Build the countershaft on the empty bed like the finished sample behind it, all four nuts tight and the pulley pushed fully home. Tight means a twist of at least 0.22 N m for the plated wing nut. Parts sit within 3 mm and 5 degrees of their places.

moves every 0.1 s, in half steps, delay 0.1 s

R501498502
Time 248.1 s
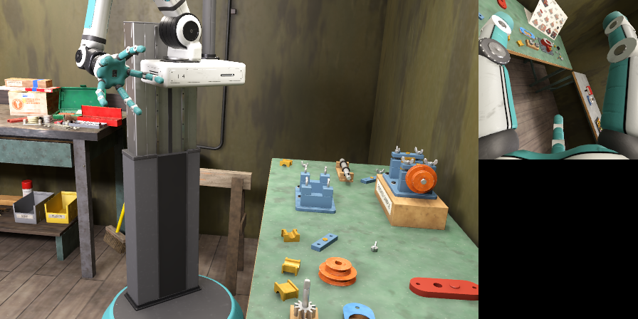C516 R428533550564516425424500435158t500410647i585472647m553573647r447573647l415472647e412427620

R501502502
R500512500e500514500
R500524500e501526502
R503536501e500536500
R503544501e495544496
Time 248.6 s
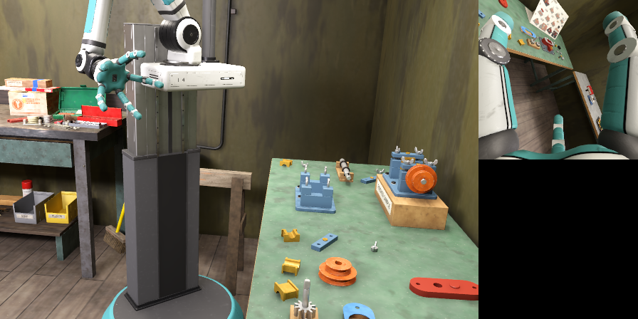C516 R428537550564516425424500435158t500410647i585472647m553573647r447573647l415472647e412430620

R500548500e494546494
R500546500e495544496
R501542502e499542498
R501538502e501540502
R501538502e501540502
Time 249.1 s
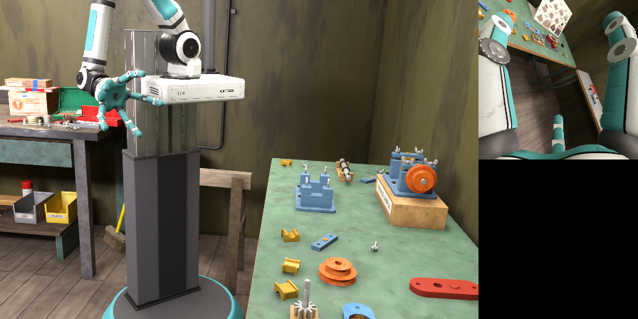C516 R428550550564516425424500435158t500410647i585472647m553573647r447573647l415472647e411442619

R501540502e500540500
R503536501e503538501
R503534501e504536502
R501538502e500540500
R501538502e500540500
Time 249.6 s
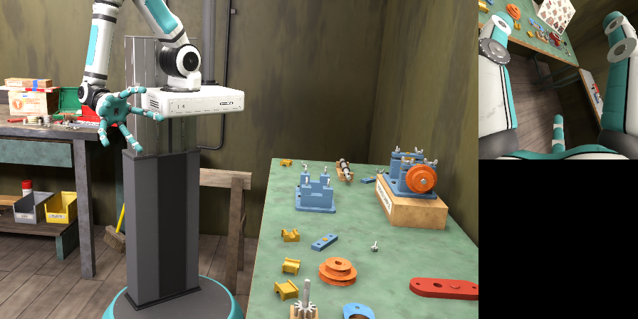C516 R428561550564516425424500435158t500410647i585472647m553573647r447573647l415472647e411453619

R500538500e500540500
R500538500e500540500
R501536502e501538502
R501528502e507532507
R501516502e510522508
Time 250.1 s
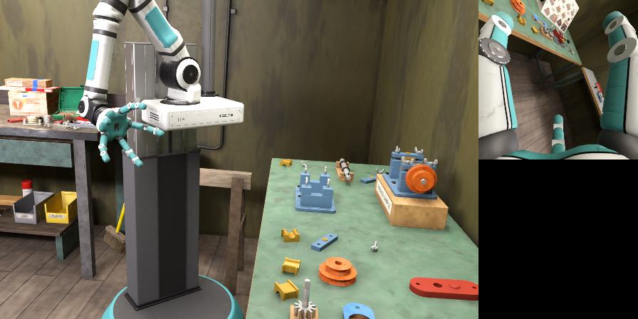C516 R428572550564516425424500435158t500410647i585472647m553573647r447573647l415472647e411464619

hold
hold
hold
hold
hold
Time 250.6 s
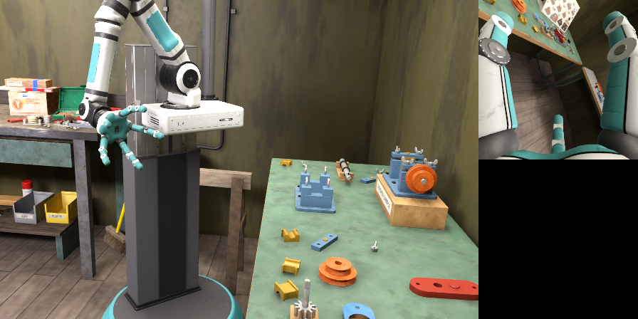C516 R428573550564516425424500435158t500410647i585472647m553573647r447573647l415472647e412467620

B501499501
B503495506
R502500499 B507488515
B512480524
B517472531
B521466538
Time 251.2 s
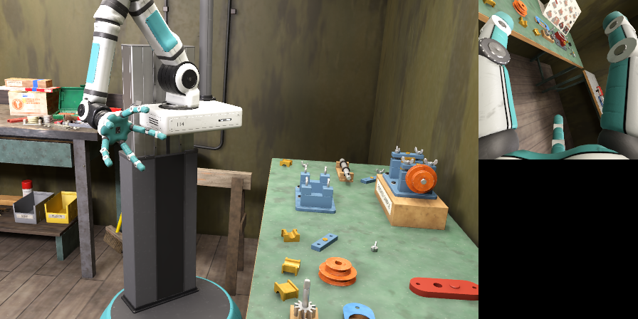C516 R431573546567516428427500432158t500410647i585472647m553573647r447573647l415472647e412467614

B524461546
B527457552
B531453557
B534449562
B536446566
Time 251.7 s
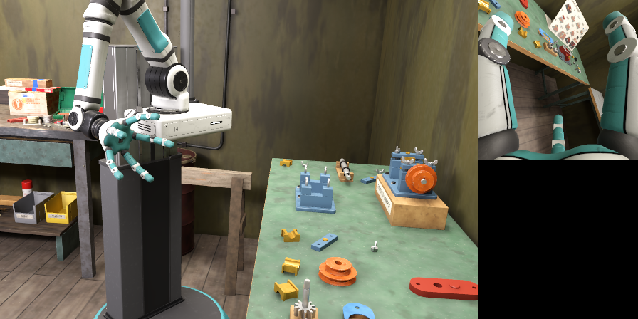C516 R444573521579516441441500420158t500410647i585472647m553573647r447573647l415472647e413467585

B537444568
B537443569
B537443569
B537444568
B537445566
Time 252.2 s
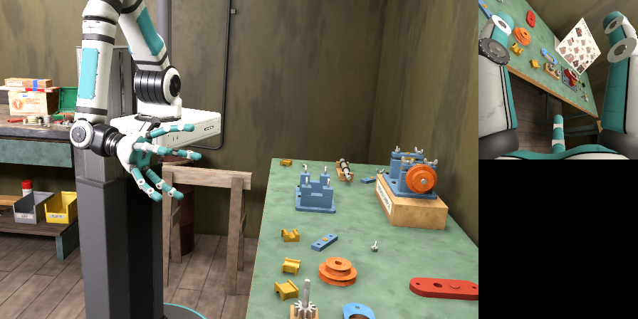C516 R470573491592516464464500407158t500410647i585472647m553573647r447573647l415472647e423467545

B535447564
B532451560
B529455554
B526460548
B522465542
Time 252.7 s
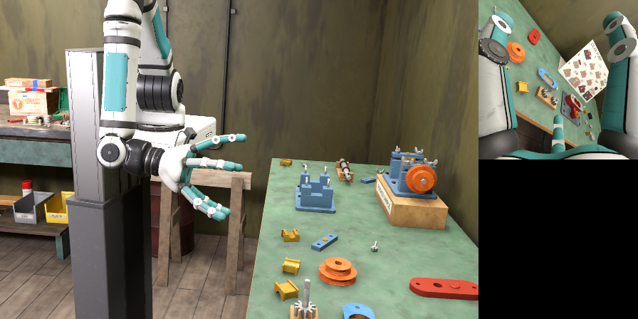C516 R500573471598516487487500401158t500410647i585472647m553573647r447573647l415472647e442467512

B518471535
B513477527
B509484519
B505491511
hold
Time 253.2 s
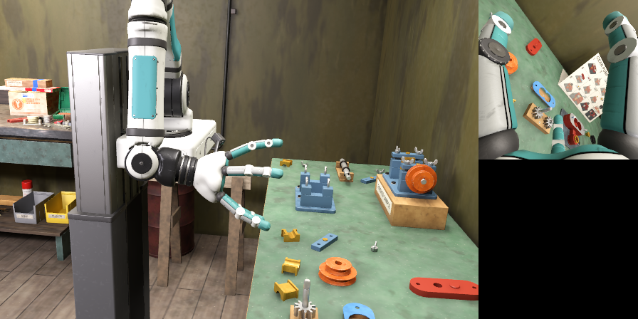C516 R517573463599516499499500400158t500410647i585472647m553573647r447573647l415472647e454467498

hold
hold
hold
hold
hold
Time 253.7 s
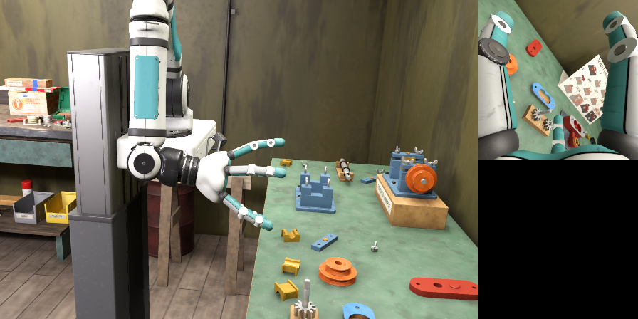C516 R518573464599516500500500400158t500410647i585472647m553573647r447573647l415472647e455467497

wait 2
Ri501500499l499500499
Ri508498496l492498496
Ri516495491l484495491
Ri523492486l477492486
hold
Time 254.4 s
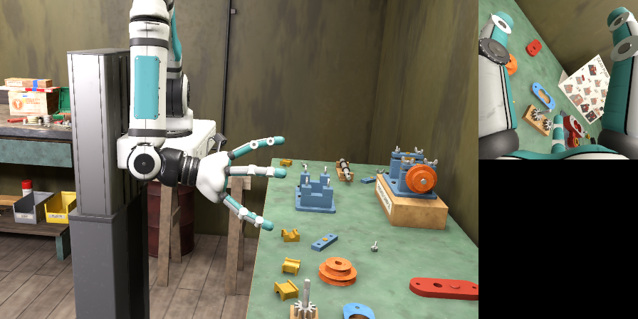C516 R518573463599516500500500400158t500410647i593470643m553573647r447573647l407470643e455467497

Ri512496490l488496490
hold
Ri503499497l497499497
hold
Rt500503500m498498500r502498500
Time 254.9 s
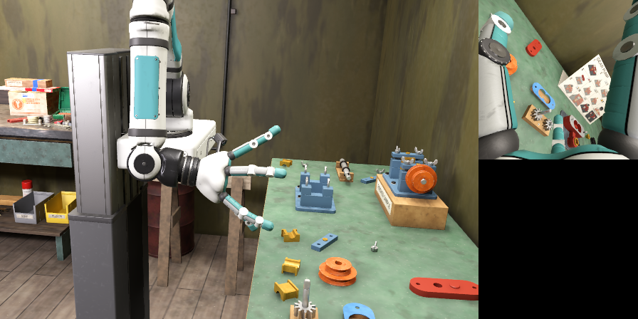C516 R518573463599516500500500400158t500410647i609464632m553573647r447573647l391464632e455467497

R501498502499496503500t500507500m496495500r504495500
R505498504498488508500t500509500m495492500r505492500
R511498510495476518500t500510500m494492500r506492500
R517496515489464531500t500509500m494492500r506492500
R525496520482454543500t500507500m494492500r506492500
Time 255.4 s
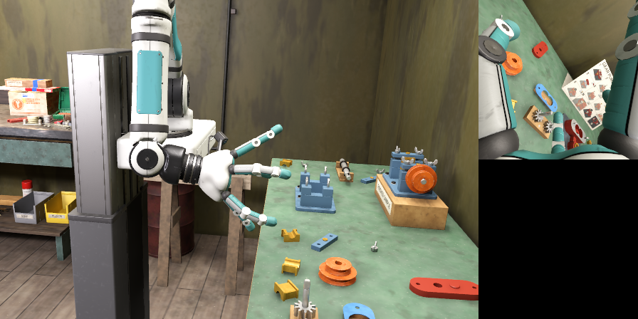C516 R519573465597523509510499400143t500420647i611464631m547565647r453565647l389464631e456465499

R528500525476448551500t500505500m494491500r506491500
R531510525472446556500t500505500m494491500r506491500
R531528525469448559500t500506500m494491500r506491500
R530552528466452561500t500507500m493491500r507491500
R530572528462454558500t500508500m493491500r507491500
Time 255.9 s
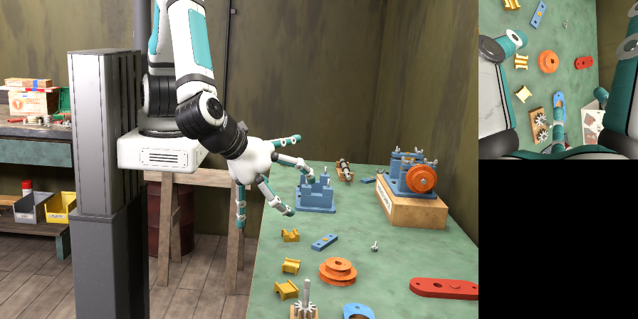C516 R526577472561569538557495418115t500430647i611464631m538552647r462552647l389464631e465459513

R530588528459454551500t500508500m493491500r507491500
R529596529456456543500t500508500m493491500r507491500
R527596530455456534500t500508500m493491500r507491500
R523584528459460525500t500508500m493490500r507490500
R518568524467468512500t500509500m493490500r507490500
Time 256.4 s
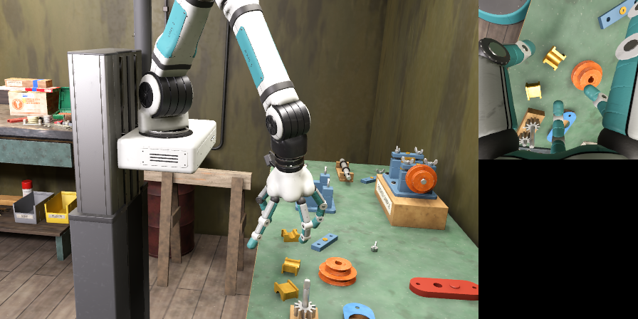C516 R533603479508598518587502451085t500443647i611464631m528538647r472538647l389464631e483463515

R511548517477476505500t500510500m497495500r503495500
R504526509488486503500t500511500m497495500r503495500
R499510503t500511500
hold
R497500499t500506499
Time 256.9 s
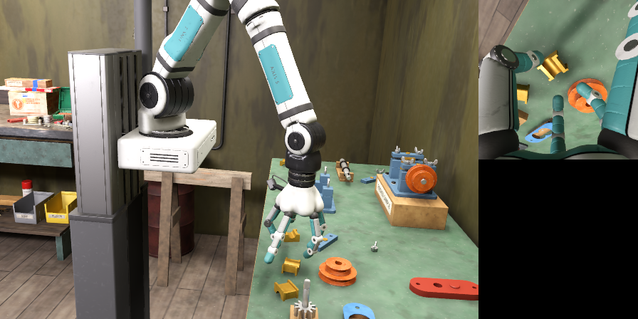C516 R536615482500600500595500468059t500459647i611464631m521529647r479529647l389464631e492467516

Rt500503499m498498499r502498499
Rt500507498i500501500m496495498r504495498l500501500
Rt500502501i501500498m500500499r500500499l499500498
Rt500501500i503499497m501501500r499501500l497499497
R496496501t500499501i502499498l498499498
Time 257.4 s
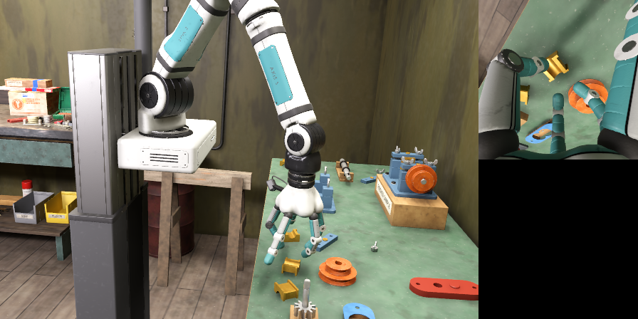C516 R536615482500600500595500468047t500467646i610465632m518525646r482525646l390465632e492467516

hold
Ri503499497l497499497
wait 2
R495502496i503499497l497499497
R493510493499500498500
R493524493
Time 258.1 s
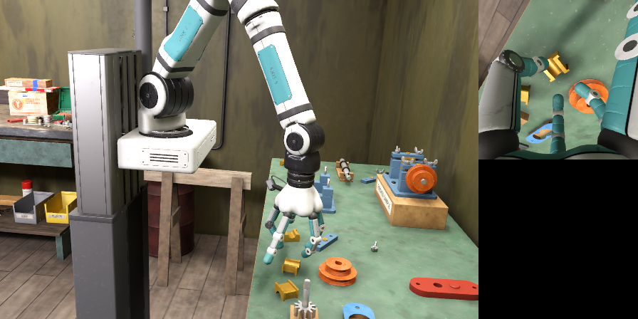C516 R536615482500600500595500468051t500466647i611464631m520527646r480527646l389464631e492467516

R495536496
R499542498
R497540499
R497526499
R498512501
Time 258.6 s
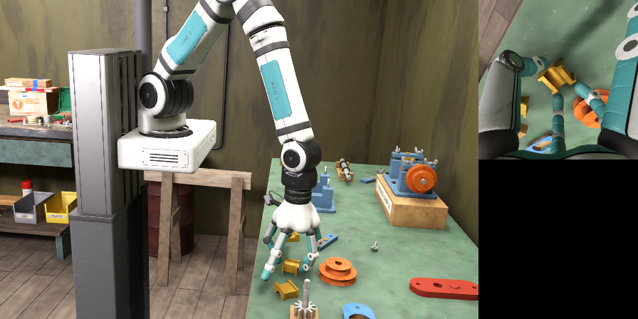C516 R535625480500600500595500468051t500466647i611464631m520527646r480527646l389464631e497472511

R498504501
hold
hold
Rt500504500i502499498m498498501r502498501l498499498
Rt500505500m498497501r502497501
Rt500505500m497496500r503496500
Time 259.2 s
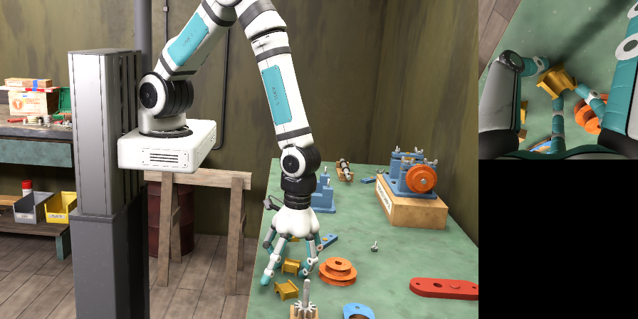C516 R535626481500600500595500468050t500467647i611464631m520527646r480527646l389464631e498473510

Rt500505500m496495500r504495500
Rt500505500m496495500r504495500
Rt500505500m497496500r503496500
Rt500501500r501499500
Rt500508496i499500501m496494497r504494497l501500501
